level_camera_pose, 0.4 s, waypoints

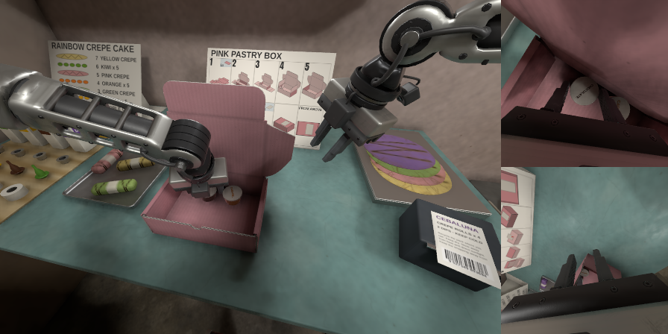R 149 228 316, -22 95 22, 44 29 -85, 32. L -109 360 320, -6 93 37, 99 0 16, 55. Base. Camera 389, 0 66 75, 100 0 0
R537557329478595522544529415032 L473590330494593537599500516055 B500500500

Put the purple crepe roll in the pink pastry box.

L471580327
